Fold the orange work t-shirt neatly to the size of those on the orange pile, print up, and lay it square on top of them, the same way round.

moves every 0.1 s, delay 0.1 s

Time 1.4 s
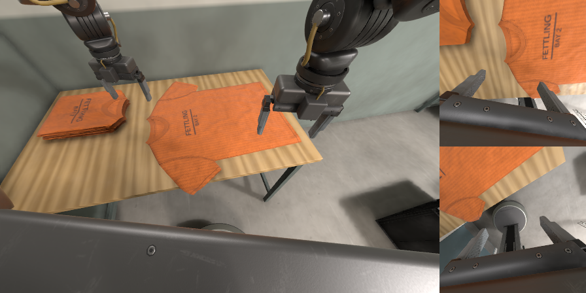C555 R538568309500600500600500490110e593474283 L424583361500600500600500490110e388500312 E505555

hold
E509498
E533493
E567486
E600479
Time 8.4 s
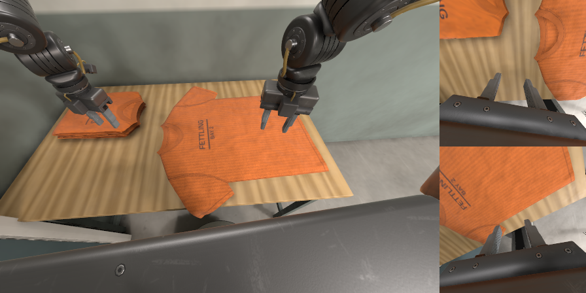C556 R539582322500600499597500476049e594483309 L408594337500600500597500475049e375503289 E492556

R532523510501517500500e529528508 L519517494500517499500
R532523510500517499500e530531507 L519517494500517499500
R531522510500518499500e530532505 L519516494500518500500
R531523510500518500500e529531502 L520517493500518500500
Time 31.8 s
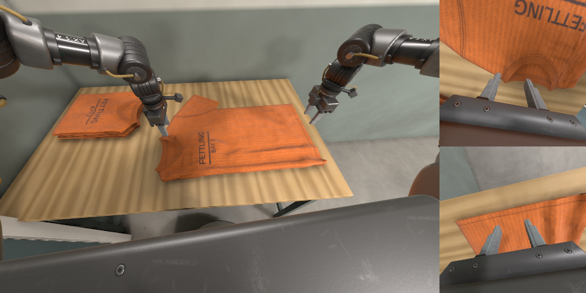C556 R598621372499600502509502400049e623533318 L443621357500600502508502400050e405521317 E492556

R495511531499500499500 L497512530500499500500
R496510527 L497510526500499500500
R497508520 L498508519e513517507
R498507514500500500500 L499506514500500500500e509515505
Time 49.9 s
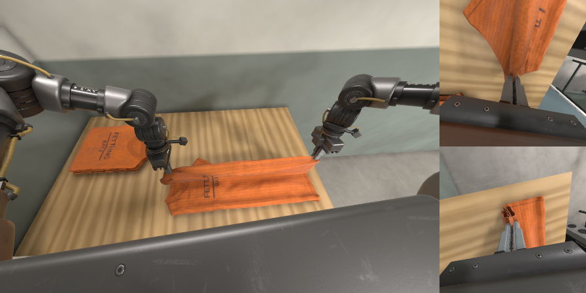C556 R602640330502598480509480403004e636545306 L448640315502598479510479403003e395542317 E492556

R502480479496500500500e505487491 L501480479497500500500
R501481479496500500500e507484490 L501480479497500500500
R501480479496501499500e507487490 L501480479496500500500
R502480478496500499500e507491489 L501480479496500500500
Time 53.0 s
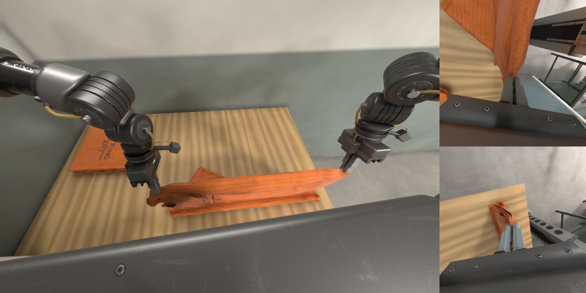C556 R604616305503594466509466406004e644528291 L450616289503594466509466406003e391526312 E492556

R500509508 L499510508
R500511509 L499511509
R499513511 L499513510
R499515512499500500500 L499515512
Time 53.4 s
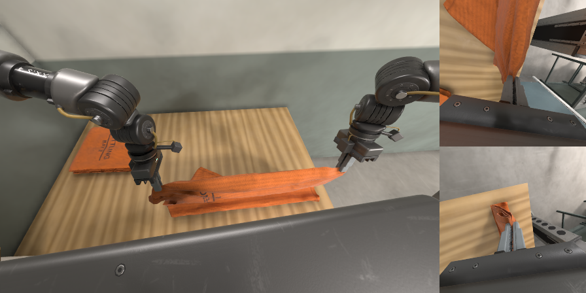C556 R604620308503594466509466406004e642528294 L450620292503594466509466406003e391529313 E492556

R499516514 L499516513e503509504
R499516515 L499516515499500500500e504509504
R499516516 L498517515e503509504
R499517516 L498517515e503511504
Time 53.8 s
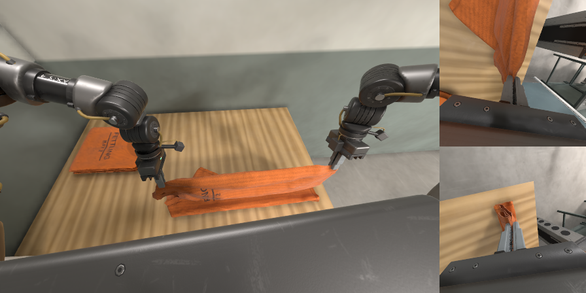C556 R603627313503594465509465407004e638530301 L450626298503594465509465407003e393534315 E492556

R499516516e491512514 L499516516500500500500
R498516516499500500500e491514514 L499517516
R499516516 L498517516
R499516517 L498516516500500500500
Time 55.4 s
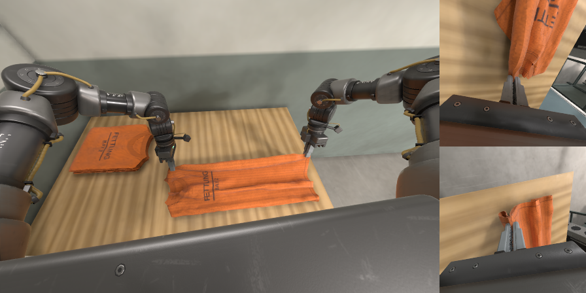C556 R601654342503593463509463408004e617549324 L447654326503593462509462408003e406552321 E492556

R498515518498499500500e475515514 L498514518499499500500
R498514518 L498514518499499500500
R498514517499500499500 L498515517499500500500
R499514517499500499500 L498514517499500500500
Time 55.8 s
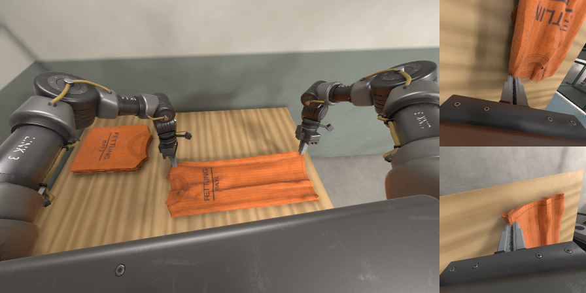C556 R600660349503592460510460409004e608556330 L447660333504592461510460409003e413557322 E492556

R499515516 L499515515499500500500e521519501
R499514515 L499514514
R499512513500500500500 L499513512
R499511511 L499511511
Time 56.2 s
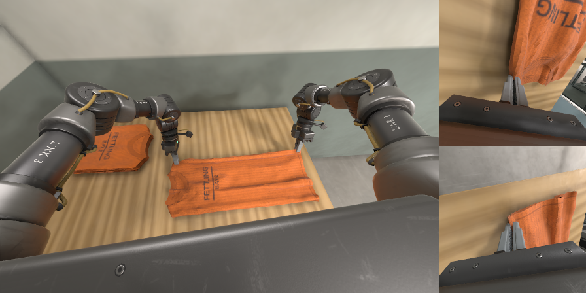C556 R600666356503591459509459409004e596564334 L446666340504591459509459409003e421564323 E492556

R500510509 L499510509
R500509507 L499508507
R500506506 L500506506e512512498
R499504504 L499504505e510511498
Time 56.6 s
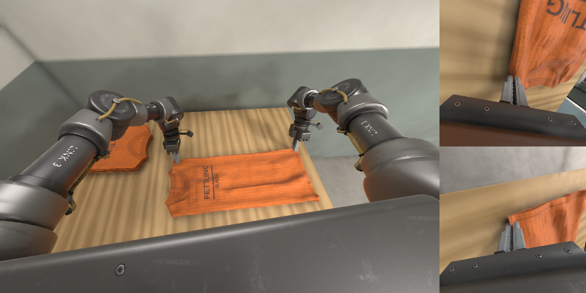C556 R600671360503591459509459409004e588571336 L446671344504591459509459409003e428569323 E492556

R499502503
hold
hold
L500500500
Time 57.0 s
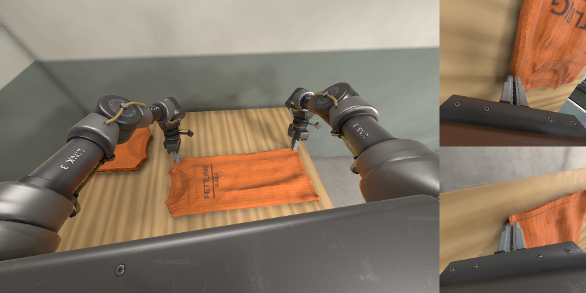C556 R599672361503591459509459409004e585573336 L446672345504591459509459409003e431572322 E492556

hold
hold
hold
hold
R500499500500500500523 L500500499500500500524
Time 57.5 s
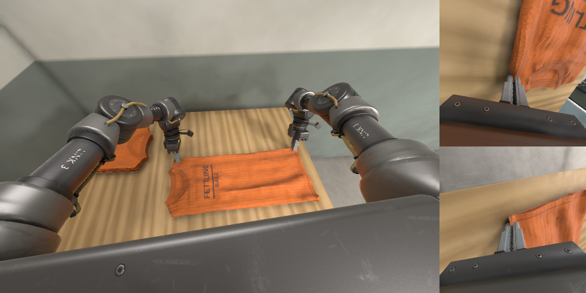C556 R599672361503591459509459409004e585573336 L446672345504591459509459409003e431572322 E492556

hold
hold
L500499500
R500500499
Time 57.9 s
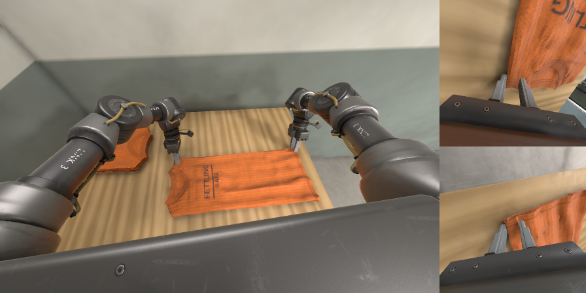C556 R599672362503591459509459409027e585573336 L446672345504591459509459409027e431572322 E492556

hold
hold
hold
R500500502501500500500 L499500502501500500500
R500500506503500500500 L499501506503500501500
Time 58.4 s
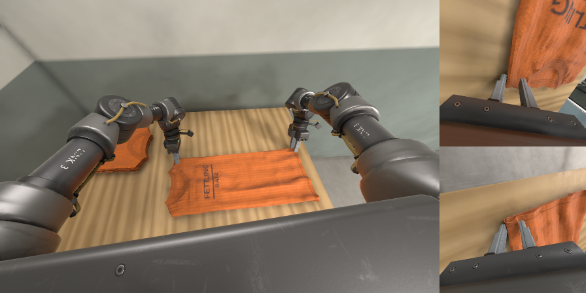C556 R599672361503591459509459409027e585573336 L446671345504591459509459409027e431572322 E492556

R499500510505500501500 L499500510505500501500
R499499512506500501500 L499500512506500501500
R499499512507500501500 L498499513507500500500
R499498512507500500500 L499498512507500500500
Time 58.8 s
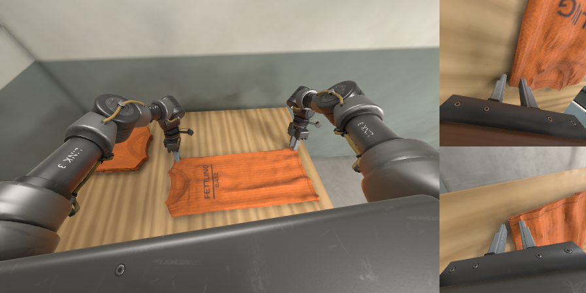C556 R599672365503594465510465407027e587572336 L445672349502594465510465407027e430571322 E492556

R499494511507501500500 L499494511507501500500
R499488509507502500500 L499489509508502500500
R500482506508503500500 L499483506508502500500
R500477501508504500500 L500477501507503500500
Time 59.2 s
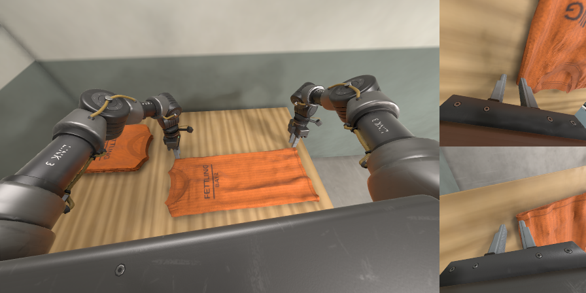C556 R599668370502597476508476403027e598563334 L445668354502597476508476403027e421565322 E492556

R499479498506503500500 L501479498506504500500
R500488498 L500488498
R500497500
hold
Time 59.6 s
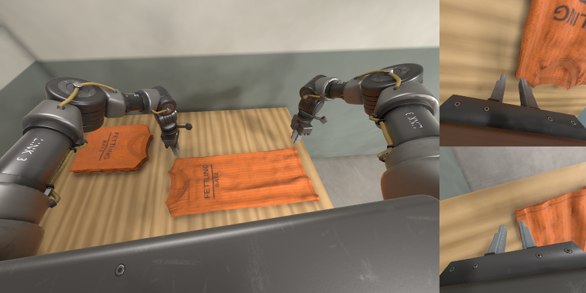C556 R599662370502598483505483402027e605558332 L445662354501599483504483402027e415560323 E492556

hold
R497500496500503500533 L502500499500502500533
R492499491501505500500 L505499498500504500500
R488499487501508500500 L508499499501507499500
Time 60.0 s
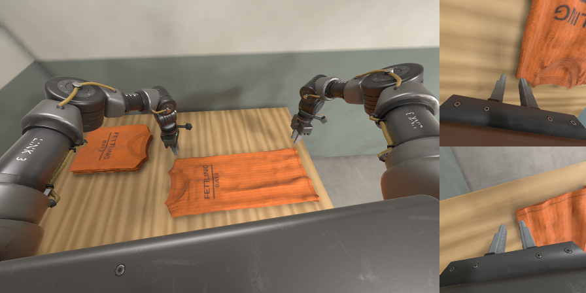C556 R598662369501598482503482402028e606558331 L445662353501598483503483402031e415560322 E492556

R484499484501511500500 L510499499501509499500
R479499480501514499500 L512499499501511499500
R475498477501516499500 L514498499502513499500
R473498474501518499500 L516498499502515499500
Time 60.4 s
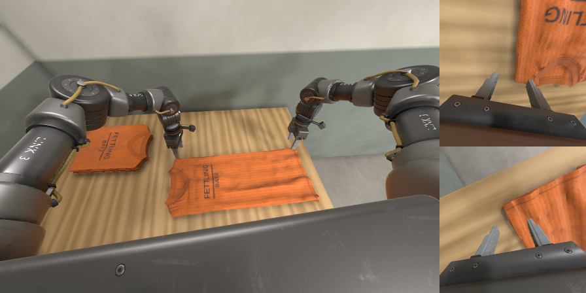C556 R590661362500599484485484402060e613557327 L450662353500599484489484402060e419558323 E492556

R471498471501520498500 L518498498502516499500
R471498471501520498500 L518498498502516498500
R470497472502520499500 L518498499502517498500
R470498471502520499500e504502497 L517499499502517499500
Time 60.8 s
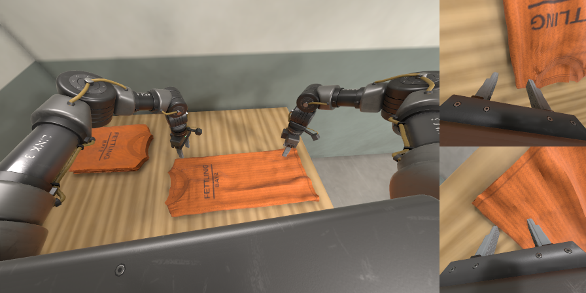C556 R580661352498599486462487409060e616558325 L456661353499599487469487406060e422557324 E492556

R470498471501520499500 L517498499502517499500
R471498471501520499500 L517498499501516499500
R470498471501521499500 L518498499501516498500
R470498472501520498500 L518498498502516498500
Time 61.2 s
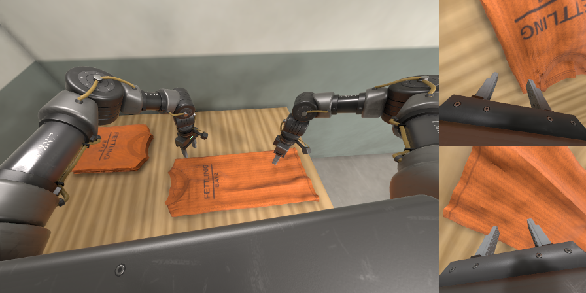C556 R567660340497599490437490423060e617560324 L464660352497599490447490416060e428555325 E492556

R470498472501520498500 L518498498502517499500
R470498471502520498500 L518499498502517499500
R471498471502521499500 L518498499502516498500
R471498471501521499500 L518498499502516498500e509500500
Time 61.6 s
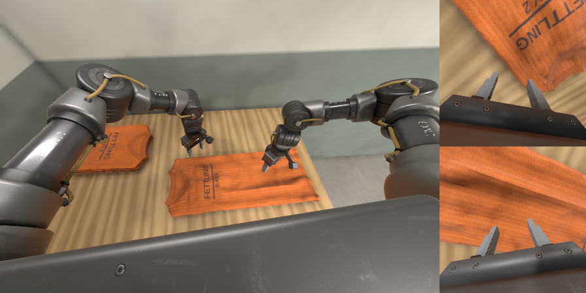C556 R555659328497600493417493444060e611563327 L471660351497600493428493431060e434554325 E492556

R470498471501521499500 L518498499502517499500
R470498471501520498500e461504517 L518498498502517499500e510502500
R471498472501520498500e452495520 L518498499502516499500e510503498
R472498473502519498500e449497518 L517499499502515498500
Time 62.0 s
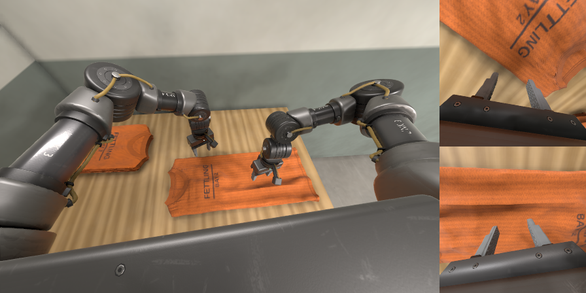C556 R542658316497600496404496471060e599567333 L479659351498600496413496450060e438554325 E492556

R474498475502518499500e452501513 L515499499501514498500
R478498478501516499500e455499510 L513498499501513499500
R483499482500513499500e456493507 L513498499501511499500
R487499486500510499500 L510499499501508499500
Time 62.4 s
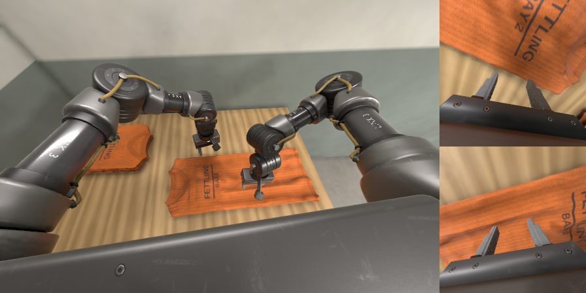C556 R532658306498600499400498496060e579566339 L486658350499600498405499470060e443554324 E492556

R490499490500507499500 L506499499501505500500
R494499495
R498500498500501500500 L501500500
hold
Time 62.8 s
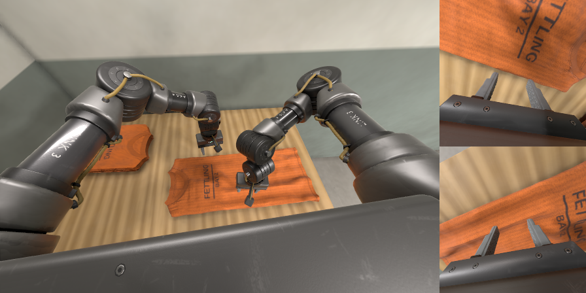C556 R528657301500600500400500506060e568564341 L488658350500600500403500478060e445553324 E492556

hold
hold
hold
R499500500 L501500500 B500500498
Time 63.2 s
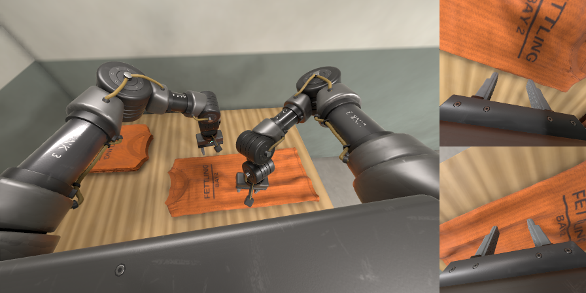C556 R528657301500600500400500506060e568564341 L488658350500600500403499478060e445553324 E492556

R498500501500499500500 L503500500500501500500 B500500494
R498500501 L505500500 B500500491
R498500501500499500500 L506499500500502500500 B500500489
R496500501500498500500 L506499500 B500500486
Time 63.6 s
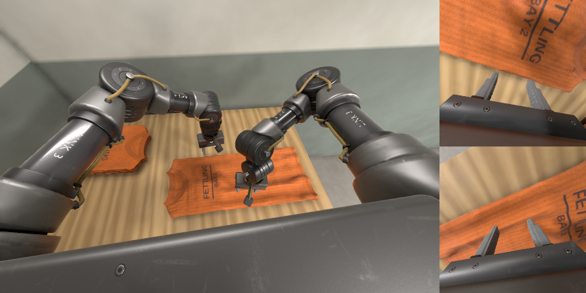C556 R527657302500600500400500505060e567564341 L490658350500600499402500479060e447553324 E492556

R494499502 L505500501 B500500484
R492499502500498500500 L505500500500501500500 B500500482
R491500502500497500500 L504500500 B500500481
R491500502500496500500 L504500501500501500500 B500500479
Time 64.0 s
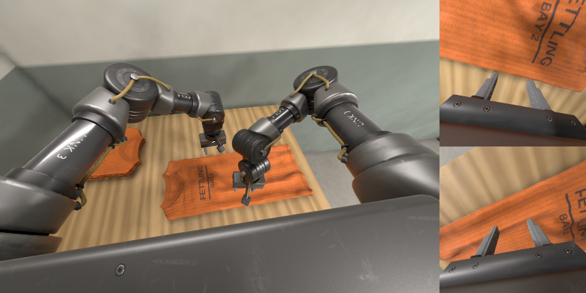C556 R524657302500600500400500503060e565564341 L492658350500600499402500481060e448553323 E492556

R490500503500496500500 L503500501 B500500478
R488500503500496500500 L503500500 B500500477
R487500503500496500500 L502500499 B500500477
R487500503500496500500 L501500499500501500500 B500500477
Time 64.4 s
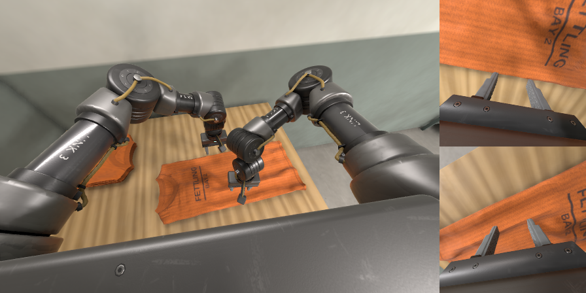C556 R519657304500600499400500496060e561564341 L493658351500600499402500481060e450554323 E492556

R487500502500495500500 B500500478
R486500502500495501500 B500500478
R486500502500495501500 L499499500 B500500479
R487500501500496500500 L498499500500499500500 B500500481
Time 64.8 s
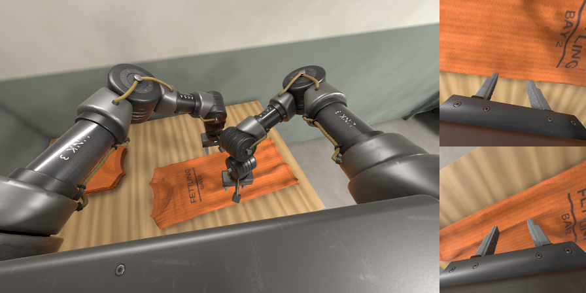C556 R514657305499600499401499490060e557564341 L493658350500600499402499482060e449554323 E492556

R487499501500496500500 L497500500 B500500483
R488499501500496500500 L497500500 B500500484
R489500501500496500500 L496500499 B500500486
R491500501500497500500 L496500499500499500500 B500500489
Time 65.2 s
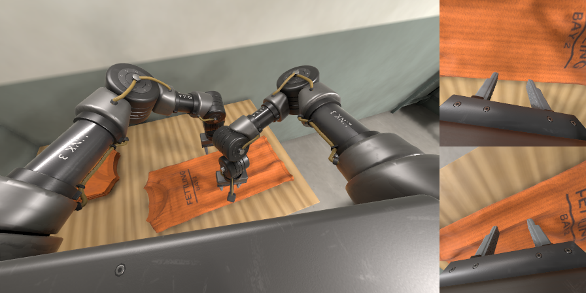C556 R509657305500600499401499484060e552564341 L492658351500600499402500481060e449554323 E492556

R492500501501497500500 L495500500 B500500492
R493500501 L494500500500498500500 B500500494
R494500500500498500500 L494500500
R496500500 L494500499
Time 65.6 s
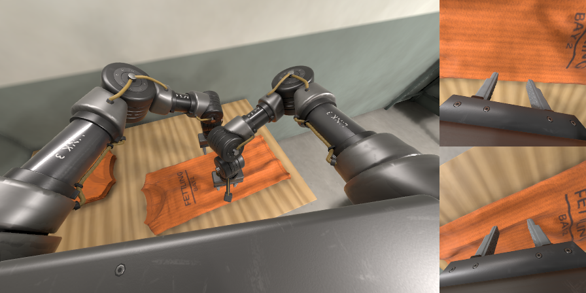C556 R506657306500600500402500480060e549564340 L490658350500600499402499479060e447553324 E492556

R497500500500499500500 L495500499500499500500
R497500500 L496499499
hold
L500500500
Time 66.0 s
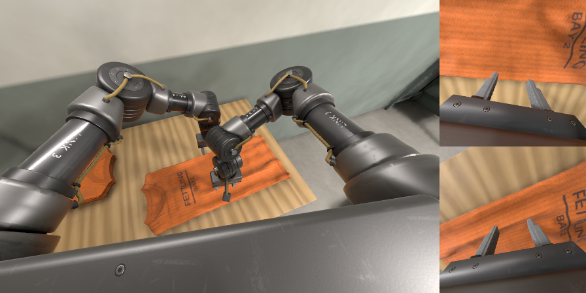C556 R504657306500600500402500479060e548564340 L488658350500600499402499478060e445553324 E492556

hold
hold
hold
R500504499 L499503500
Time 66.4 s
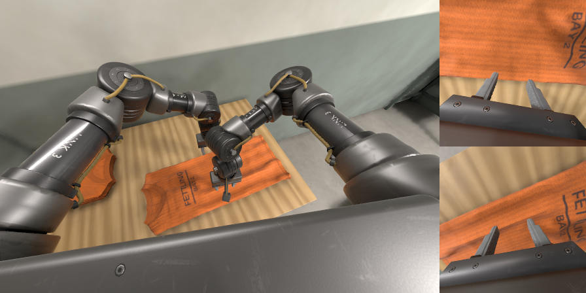C556 R504657306500600500402500479060e548564340 L488658350500600499402499478060e445553324 E492556

R500508499 L499508500
R501512499500499500500 L499512499e499513499
R502515499 L499515499500499500500e497518498
R502517498500499500500 L498516499e497519498
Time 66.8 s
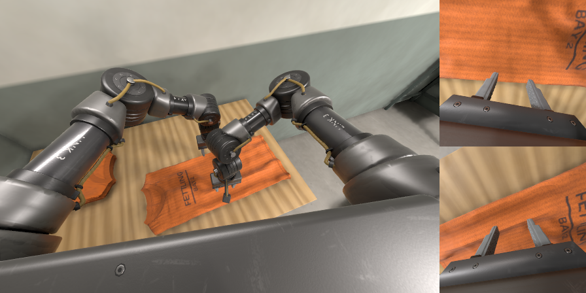C556 R505661306500600500402500478060e548566339 L488662350500600499402499478060e445556324 E492556

R501517498 L499516500e500514497
R501517497500499500500 L499516500501499500500
R502516498 L499516499
R501513498500499500500 L499513499
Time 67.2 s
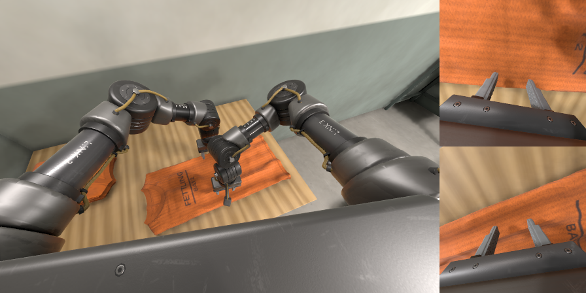C556 R505668305500600500403500477060e549572338 L488668350500600500403500476060e445563323 E492556

R501510499 L499509499
L499505500
R500502499
hold
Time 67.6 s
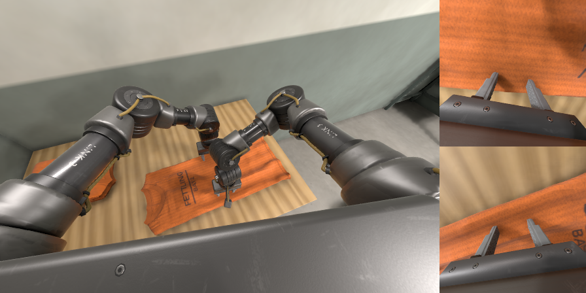C556 R506672304500600500403500476060e550576337 L487672350500600500403500476060e446566322 E492556

R500500500
hold
L500500500
R500501500 L500502500
R500502500 L500503500
R500503500 L500503500
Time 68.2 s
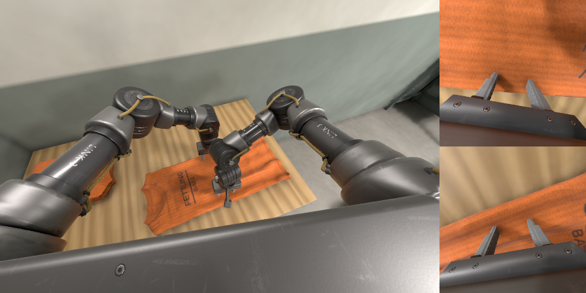C556 R506672304500600500403500476060e549576337 L487672350500600500403500476060e446566322 E492556

R500503500 L500503500
R500503500 L500503499
R500503499 L500503499
R500503499 L500503500
